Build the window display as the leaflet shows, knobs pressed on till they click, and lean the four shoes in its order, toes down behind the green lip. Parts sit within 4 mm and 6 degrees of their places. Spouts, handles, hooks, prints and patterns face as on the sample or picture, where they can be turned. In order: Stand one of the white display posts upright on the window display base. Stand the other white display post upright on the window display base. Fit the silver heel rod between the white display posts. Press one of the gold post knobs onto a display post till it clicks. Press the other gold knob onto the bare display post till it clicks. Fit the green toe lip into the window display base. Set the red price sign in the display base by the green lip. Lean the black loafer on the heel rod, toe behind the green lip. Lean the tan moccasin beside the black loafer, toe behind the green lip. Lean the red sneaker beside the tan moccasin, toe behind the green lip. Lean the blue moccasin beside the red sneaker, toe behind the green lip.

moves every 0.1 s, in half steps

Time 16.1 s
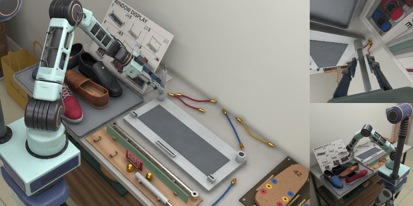C543 R537818618580559490513500599038e443711581

hold
R492494501
R482486501
R465478501499500504500
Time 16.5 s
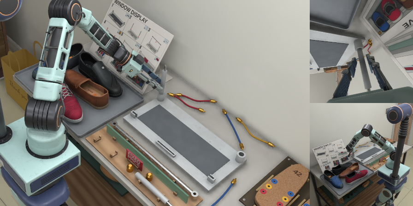C543 R535817618580559490513499599038e442710580

R454470497501504508500
R447466488503508517500
R445470475506514529497
R453480450508520542497
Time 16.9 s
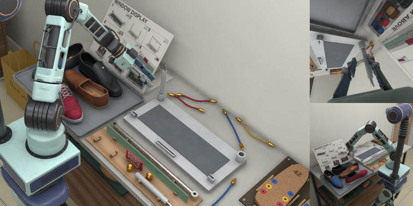C543 R526811616574567488517499599038e442700570

R466486430510522550500
R484492410512522552500
R500496397512522550500
R513500387513520545500
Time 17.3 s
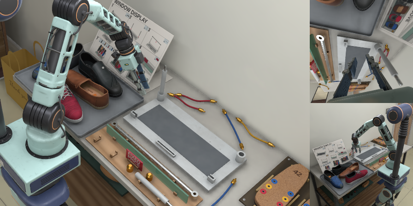C543 R519808597539591486534500594035e453689551

R522502382514520539500
R524504382515518535500
R525506380515516535500
R520506382515516533500
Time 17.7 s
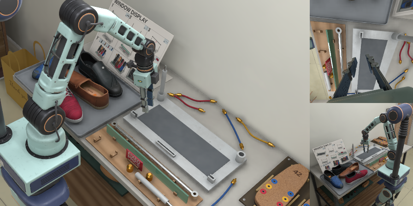C543 R524809571511599494546500589035e461685534

R516508381515516531500
R514510381518514529500
R512514382518514527500
R512514382516514527500
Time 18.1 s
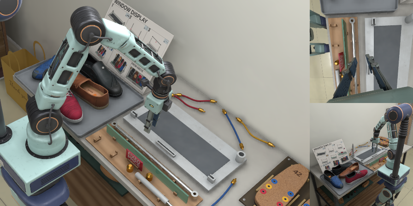C543 R527811545489599509557499582035e469686523

R510514382516514527500
R507516380518514527500
R504518381520514525500
R504518383519514523500
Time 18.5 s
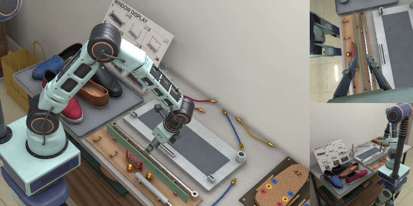C543 R528814522473593523564500577035e483693511

R505518387519512521500
R503522399517512519500
R502526419514510516500
R500526445508506511500
